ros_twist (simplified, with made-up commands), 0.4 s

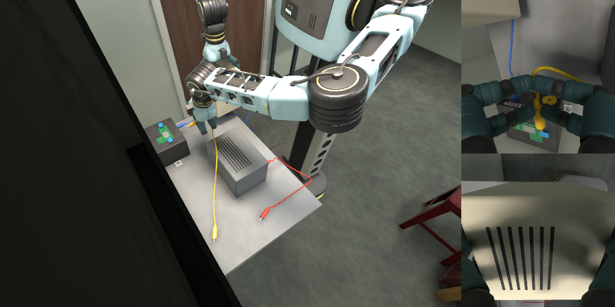R 348 -111 168, 0 0 -100, -99 -11 1, 112, tips 19 -71 126, 19 72 126, -19 72 126, -19 -70 126. L 473 3 114, 1 -34 -94, 3 94 -34, 0, tips 19 0 108, 19 -11 109, -19 -10 109, -19 10 109. Base. Camera 627 531 662, -25 -54 -81, -88 48 -4

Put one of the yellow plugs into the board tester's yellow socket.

right_twist: {linear: {x: 0.000, y: 0.000, z: 0.000}, angular: {x: 0.00, y: 0.00, z: 0.00}}
right_gripper: {position: 0.112}
right_thumb: {thumb_x: 0.000, thumb_y: 0.000, thumb_z: 0.000}
right_index: {index_x: 0.000, index_y: 0.000, index_z: 0.000}
right_middle: {middle_x: 0.000, middle_y: 0.000, middle_z: 0.000}
right_ring: {ring_x: 0.000, ring_y: 0.000, ring_z: 0.000}
left_twist: {linear: {x: -0.006, y: -0.023, z: -0.102}, angular: {x: 0.01, y: 0.01, z: 0.05}}
left_gripper: {position: 0.000}
left_thumb: {thumb_x: 0.000, thumb_y: 0.000, thumb_z: 0.000}
left_index: {index_x: 0.000, index_y: 0.000, index_z: 0.000}
left_middle: {middle_x: 0.000, middle_y: 0.000, middle_z: 0.000}
left_ring: {ring_x: 0.000, ring_y: 0.000, ring_z: 0.000}
cmd_vel: {linear: {x: 0.000, y: 0.000}, angular: {z: 0.000}}
